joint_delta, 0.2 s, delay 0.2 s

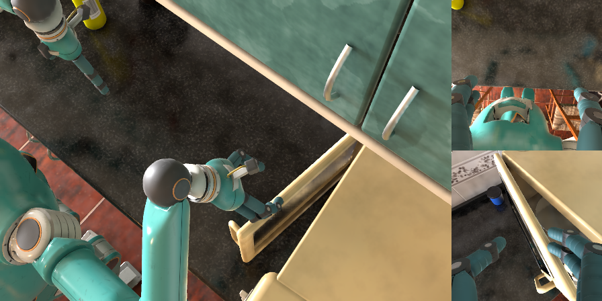R joints 131 119 -62 110 -93 104 -42, 405 -522 1228, 56 -34 -76, -53 -85 0, 57, tips 0 -37 145, 12 36 146, -12 36 146. L joints 156 36 -81 80 -47 101 -8, 367 -60 1199, 0 0 -100, 0 -100 0, 126, tips 0 75 145, 12 -74 147, -12 -74 147. Torso joints 411. Camera 176 -705 2169, 23 28 -93, 64 -76 -7

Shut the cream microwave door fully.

R482471528621529545678499t500500500i500500500m500500500 L500499500500500500500500
